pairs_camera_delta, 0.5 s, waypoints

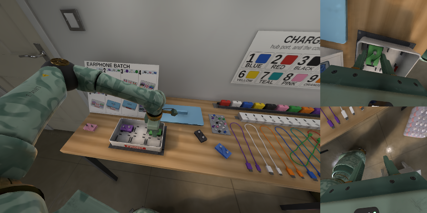R 477 271 192, 1 70 71, 94 23 -24, 56. L -24 125 549, 0 71 70, -14 70 -70, 41. Base. Camera 1260, 0 -71 -70

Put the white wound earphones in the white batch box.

R: position x=+0 y=+0 z=+0 rotation rx=-0.6 ry=-0.3 rz=+0.3 | L: position x=+0 y=-14 z=-13 rotation rx=+0.2 ry=+0.7 rz=+0.5 grip=-1
